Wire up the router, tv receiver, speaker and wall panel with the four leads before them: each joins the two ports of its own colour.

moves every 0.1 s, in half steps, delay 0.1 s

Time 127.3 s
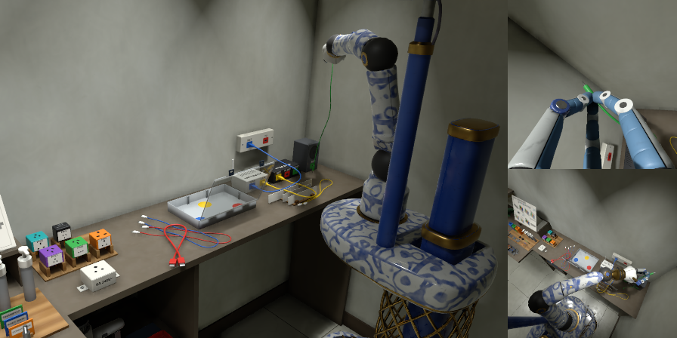C521 R579553710513524596523594473000t500494648i507504648m494504648e587535570

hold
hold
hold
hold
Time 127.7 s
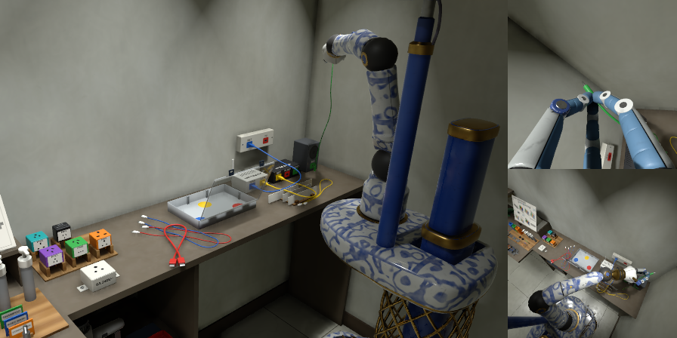C521 R579553710513524596523594473000t500494648i507504648m494504648e587535570

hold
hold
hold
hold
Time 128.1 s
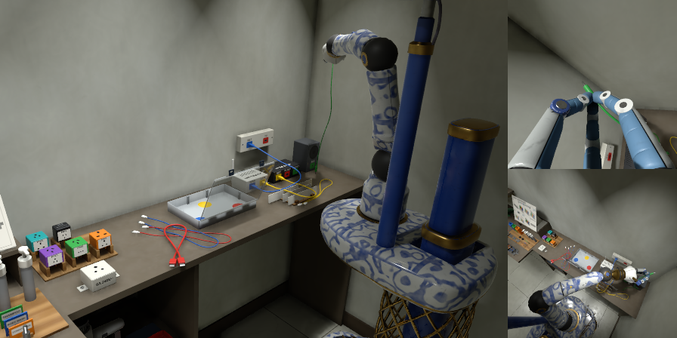C521 R579553710513524596523594473000t500494648i507504648m494504648e587535570

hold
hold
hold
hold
